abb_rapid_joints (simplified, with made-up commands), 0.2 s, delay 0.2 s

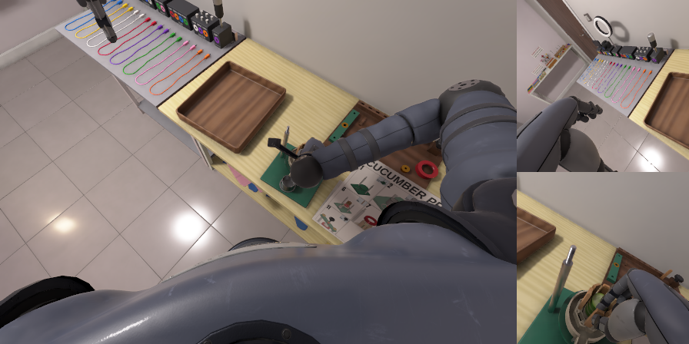R joints 63 44 -117 125 13 -100 152, 398 -220 141, 22 4 -97, 64 -76 11, 0, tips 15 37 124, 16 56 126, 6 43 70, -10 41 62, -22 39 57. L joints 97 39 -71 106 64 -103 73, 560 170 524, 1 0 -100, -97 -26 -1, 96, tips 15 12 123, 21 -106 124, 4 -106 125, -13 -107 122, -28 -104 102. Torso joints 867. Base. Head -12 66. Camera 108 -12 754, 40 -8 -91, -21 -98 0
T_ROB_R: MoveAbsJ [62.9,43.8,-117.0,125.0,12.6,-100.1,152.2], v10, fine, tool0;
T_ROB_R: g_MoveTo 0.0;
T_ROB_R: Set_thumb [15.4,36.6,124.3];
T_ROB_R: Set_index [16.0,55.6,125.6];
T_ROB_R: Set_middle [6.3,43.2,70.4];
T_ROB_R: Set_ring [-10.0,41.0,62.5];
T_ROB_R: Set_little [-21.6,39.4,56.6];
T_ROB_L: MoveAbsJ [96.9,39.5,-71.2,105.7,63.9,-103.0,72.9], v10, fine, tool0;
T_ROB_L: g_MoveTo 96.0;
T_ROB_L: Set_thumb [15.1,12.0,123.1];
T_ROB_L: Set_index [21.1,-105.7,124.2];
T_ROB_L: Set_middle [4.0,-106.2,125.3];
T_ROB_L: Set_ring [-12.5,-106.9,121.6];
T_ROB_L: Set_little [-28.1,-104.4,102.2];
Set_torso [866.6];
Set_base [0.0,0.0,0.0];
Set_head [-12.0,66.1];

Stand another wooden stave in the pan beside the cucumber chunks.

T_ROB_R: g_MoveTo 5.3;
T_ROB_R: Set_thumb [15.3,32.2,124.4];
T_ROB_R: Set_index [15.1,60.9,125.7];
T_ROB_R: Set_middle [6.3,43.2,70.1];
T_ROB_R: Set_ring [-10.0,41.5,62.0];
T_ROB_R: Set_little [-21.6,39.4,55.6];
